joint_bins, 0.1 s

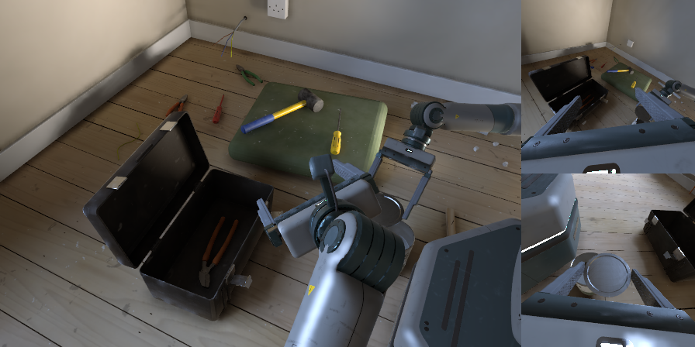R joints -8 59 -4 128 -86 66 -52, 393 -248 177, 12 74 -66, 99 -16 0, 111. L joints 76 54 -46 143 76 -67 -122, 502 98 517, 53 -68 -51, -63 -71 31, 128. Torso joints 23. Camera 337 553 1023, 33 -63 -70, -89 -45 -1

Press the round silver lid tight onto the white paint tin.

122 127 127 134 122 125 131 202 128 128 128 128 128 128 128 255 128
